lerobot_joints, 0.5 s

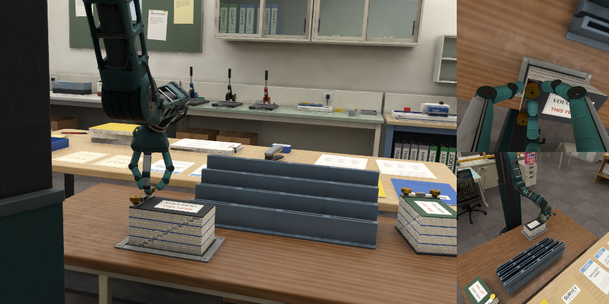R joints -24 17 76 38 -81 107, 436 228 134, -1 -1 -100, 9 -100 1, 35, tips 0 -26 152, 22 13 152, -23 13 152. Torso joints 828. Base. Camera -414 -603 461, 81 56 -19, 58 -82 4
{"j1.pos": -23.8, "j2.pos": 17.1, "j3.pos": 75.9, "j4.pos": 37.7, "j5.pos": -80.8, "j6.pos": 106.8, "grip.pos": 24, "thumb_x.pos": 0.0, "thumb_y.pos": -26.2, "thumb_z.pos": 152.5, "index_x.pos": 22.4, "index_y.pos": 12.9, "index_z.pos": 152.3, "middle_x.pos": -22.5, "middle_y.pos": 13.0, "middle_z.pos": 152.0, "t1.pos": 828.2, "forward.pos": 0.0, "left.pos": 0.0, "turn_left.pos": 0.0}

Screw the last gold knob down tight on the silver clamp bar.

{"j1.pos": -25.6, "j2.pos": 33.0, "j3.pos": 49.1, "j4.pos": 30.0, "j5.pos": -109.5, "j6.pos": 50.4, "grip.pos": 24, "thumb_x.pos": 0.0, "thumb_y.pos": -25.6, "thumb_z.pos": 152.5, "index_x.pos": 22.4, "index_y.pos": 13.2, "index_z.pos": 152.4, "middle_x.pos": -22.8, "middle_y.pos": 12.9, "middle_z.pos": 151.9, "t1.pos": 828.2, "forward.pos": 0.0, "left.pos": 0.0, "turn_left.pos": 0.0}
